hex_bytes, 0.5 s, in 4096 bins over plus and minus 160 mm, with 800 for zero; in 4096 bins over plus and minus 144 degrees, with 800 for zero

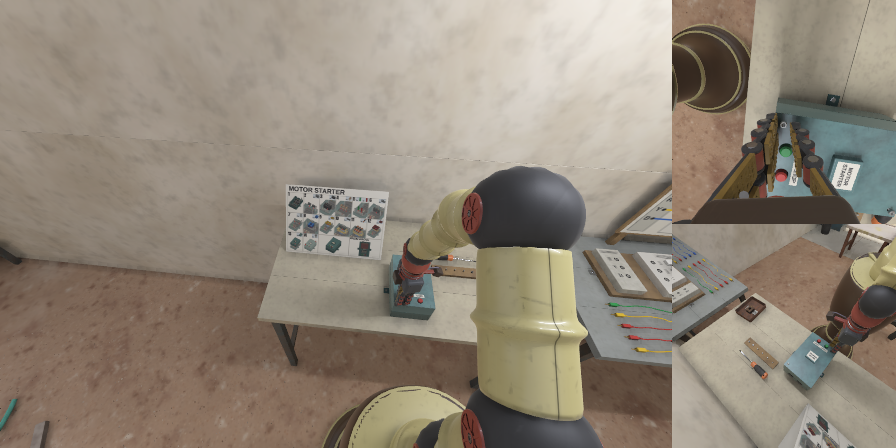R 223 848 418, 0 100 0, -9 0 100, 15. Base. Camera 972, 0 75 67, 100 0 0

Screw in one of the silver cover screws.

7FA7FB806801800804FFF800800800
